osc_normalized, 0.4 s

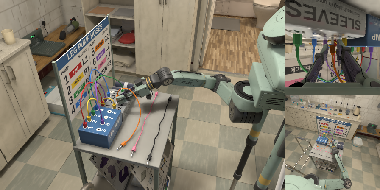R 793 -84 95, 86 31 -41, -35 94 -1, 22. Camera 479 859 858, 17 -78 -60, -98 -20 -1

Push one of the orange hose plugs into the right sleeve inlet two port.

[0.008, 0.004, 0.035, -0.127, 0.362, -0.011, 0.64]
